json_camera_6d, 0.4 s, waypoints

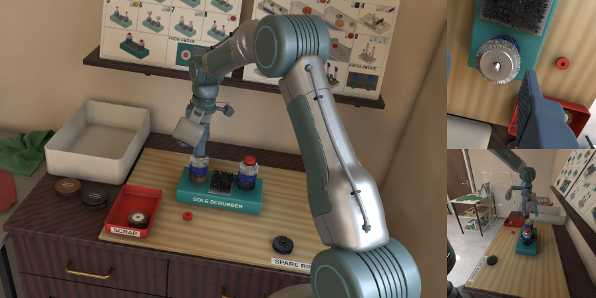R -70 3 1211, -11 83 54, -12 53 -84, 68. Camera 855, 11 -84 -54
{"arm": {"position": [-0.070, 0.003, 1.211], "rotation": [0.986, 0.158, -0.046, -0.124, 0.529, -0.840], "gripper": 0.068}}

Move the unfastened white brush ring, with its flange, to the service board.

{"arm": {"position": [-0.075, 0.045, 1.242], "rotation": [0.986, 0.158, -0.046, -0.124, 0.528, -0.840], "gripper": 0.068}}
